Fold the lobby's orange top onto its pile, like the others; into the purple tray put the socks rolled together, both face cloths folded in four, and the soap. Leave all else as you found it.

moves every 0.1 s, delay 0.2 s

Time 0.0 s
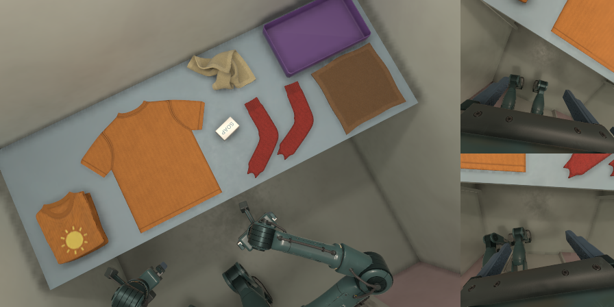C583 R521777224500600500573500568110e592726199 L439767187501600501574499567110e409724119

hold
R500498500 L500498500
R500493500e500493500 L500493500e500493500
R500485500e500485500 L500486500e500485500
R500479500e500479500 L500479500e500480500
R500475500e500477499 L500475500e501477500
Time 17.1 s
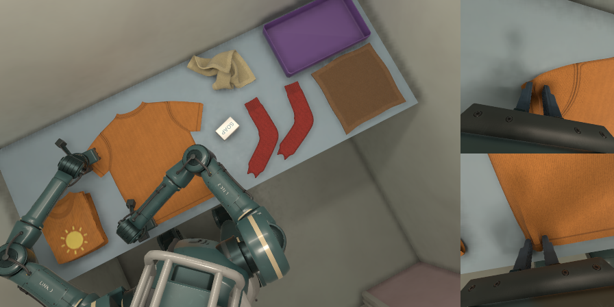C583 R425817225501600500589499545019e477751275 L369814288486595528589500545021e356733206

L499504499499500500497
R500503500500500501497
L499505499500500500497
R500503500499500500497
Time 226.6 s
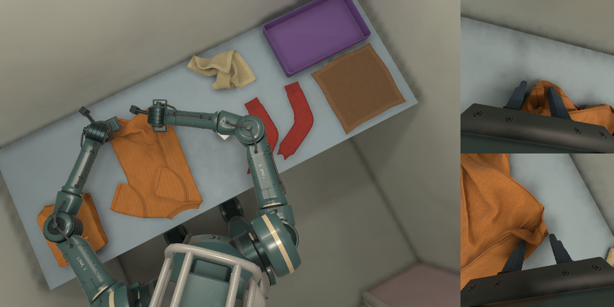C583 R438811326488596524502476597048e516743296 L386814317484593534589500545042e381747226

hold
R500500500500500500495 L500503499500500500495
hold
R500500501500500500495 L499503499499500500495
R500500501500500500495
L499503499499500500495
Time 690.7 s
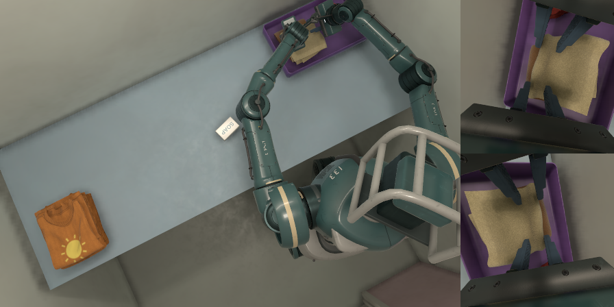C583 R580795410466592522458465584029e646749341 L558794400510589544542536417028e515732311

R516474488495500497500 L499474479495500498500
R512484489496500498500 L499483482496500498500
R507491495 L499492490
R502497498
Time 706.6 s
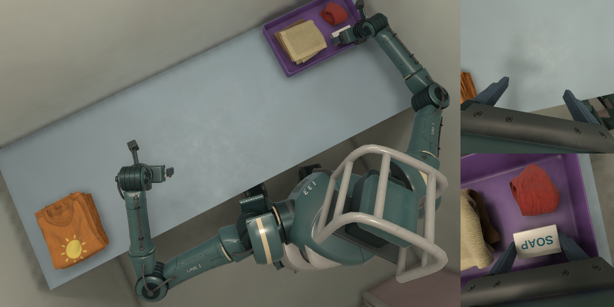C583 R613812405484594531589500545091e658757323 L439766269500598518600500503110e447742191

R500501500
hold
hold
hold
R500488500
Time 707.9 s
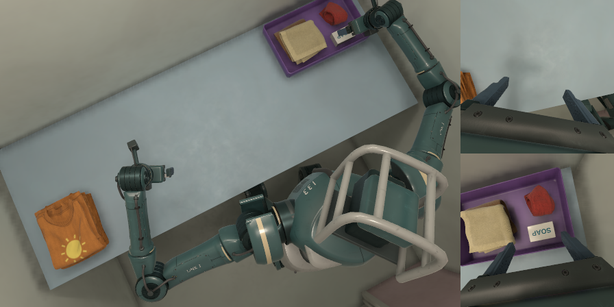C583 R612783399485594530589500545093e663747323 L439766269500598517600500503110e447741191

R491473472498500499500
R492481476498500499500
R494487482
R497494490
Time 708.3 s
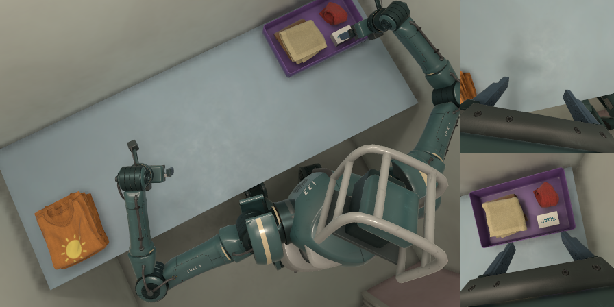C583 R608770387486595528589499545093e666742323 L439766269500598518600500503110e447741191

hold
R500500500
hold
R499500498500500500517
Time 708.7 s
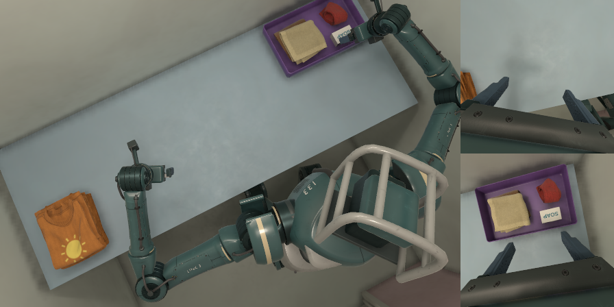C583 R607769385486595528589500545093e666742322 L439766269500598517600500503110e447741191

R495498488499500500500
R491496476498500499500
R486494462498500499500
R482493453497500499500
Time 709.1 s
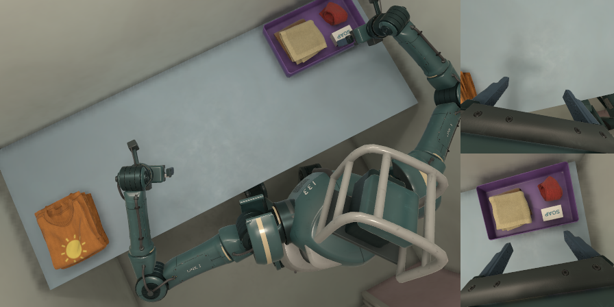C583 R605768380487596526589500545110e667741322 L439766269500598517600500503110e447741191

R482492452497500499500
R483493457497500499500e498495502
R487495466
R491496476498500499500
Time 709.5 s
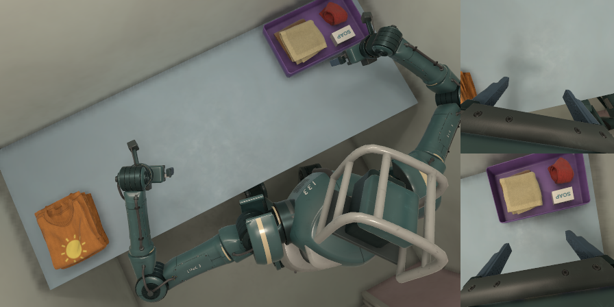C583 R597765360489597523589500545110e667741322 L439766269500598517600500503110e447741191

R495498487
R498499496
hold
hold
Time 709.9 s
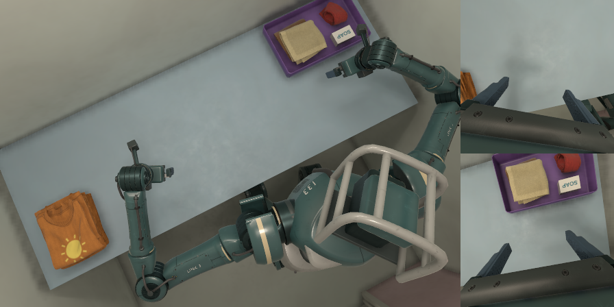C583 R595764354490597521589500545110e666740323 L439766269500598517600500503110e447741191

hold
hold
hold
hold
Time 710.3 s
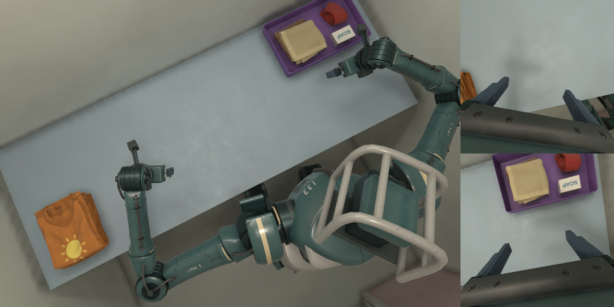C583 R595764354489597521589500545110e666740323 L439766269500598518600500503110e447741191

hold
hold
hold
hold
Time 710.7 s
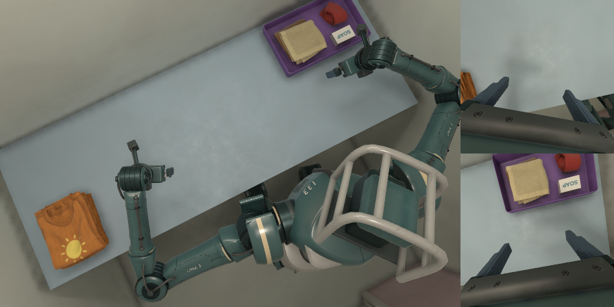C583 R595764354489597521589500545110e666740323 L439766269500598518600500503110e447741191

done
